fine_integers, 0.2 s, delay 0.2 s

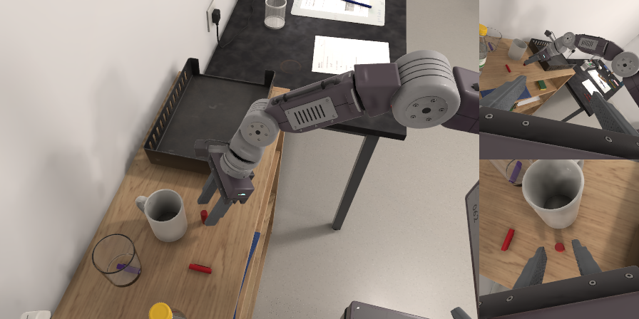R 661 -55 49, 37 25 -89, 55 -83 0, 45. L 329 210 331, 52 -77 -37, -67 -63 39, 110. Camera 486 336 790, 15 -58 -80, -97 -24 -1
66145,-5459,4886,-28074,-8501,-6635,4500,32855,20987,33104,20465,-5789,11057,11000

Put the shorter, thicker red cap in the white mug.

66756,-5037,3451,-28068,-8499,-6707,4500,32787,20987,33118,20455,-5799,11071,11000
